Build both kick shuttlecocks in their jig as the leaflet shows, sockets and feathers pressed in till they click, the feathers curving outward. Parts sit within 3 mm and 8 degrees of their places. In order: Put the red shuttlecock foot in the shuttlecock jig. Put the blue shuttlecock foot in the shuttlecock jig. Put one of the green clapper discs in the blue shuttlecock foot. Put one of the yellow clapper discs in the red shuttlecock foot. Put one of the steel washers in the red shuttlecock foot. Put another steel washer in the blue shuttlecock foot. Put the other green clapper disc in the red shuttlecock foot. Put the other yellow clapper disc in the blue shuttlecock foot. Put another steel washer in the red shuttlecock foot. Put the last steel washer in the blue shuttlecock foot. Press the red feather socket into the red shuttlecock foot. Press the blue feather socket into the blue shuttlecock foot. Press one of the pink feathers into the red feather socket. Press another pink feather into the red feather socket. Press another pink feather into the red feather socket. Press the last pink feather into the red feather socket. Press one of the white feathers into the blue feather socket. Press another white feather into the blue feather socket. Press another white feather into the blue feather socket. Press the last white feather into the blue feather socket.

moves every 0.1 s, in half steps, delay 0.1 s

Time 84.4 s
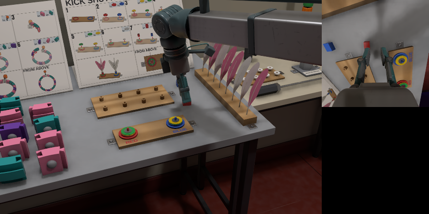C532 R515635485510600501512500401029e527575466

R504516517
hold
hold
hold
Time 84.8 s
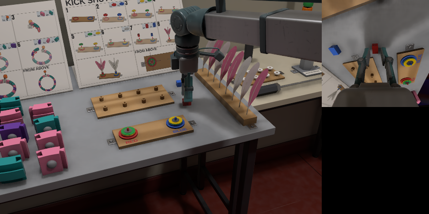C532 R516638488500600500511500401029e530577468

R500506500
R500512500
R500520500
R500526500
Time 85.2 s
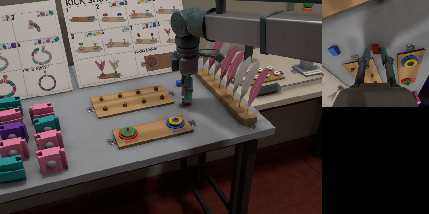C532 R516639488500600500511500401029e530578468

R500526500
R500522500
R500514500
hold
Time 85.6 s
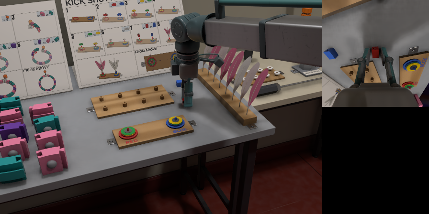C532 R516643488500600500511500401029e530581468

hold
R500500500499500502483
hold
hold
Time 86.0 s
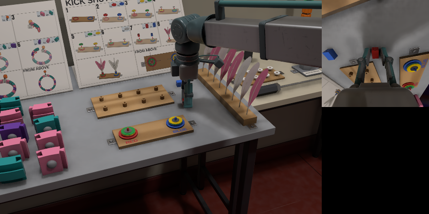C532 R516643488500600500511500401027e531581468

hold
hold
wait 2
R500494500501500498494
R498488499
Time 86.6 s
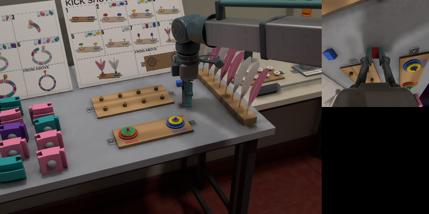C532 R516643488500600500511500401016e531581468

R494480493
R486478486
R471488470
R460504458
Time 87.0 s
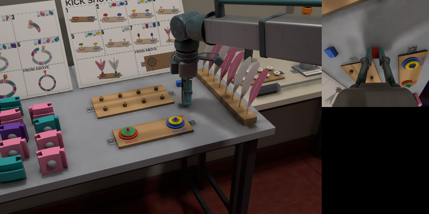C532 R515640487500600500511500401016e529578467

R460516458
R468522467
R480516480499500502500
hold
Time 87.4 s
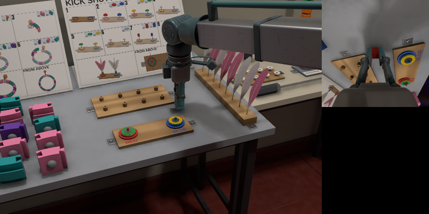C532 R509642481501600500511500401016e525580462

hold
R500500500
hold
hold
R500500500500500500511
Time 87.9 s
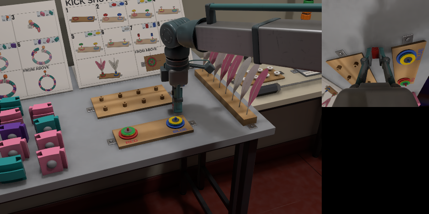C532 R508643480500600500511500401016e524581461

hold
hold
hold
R500498500500500506500
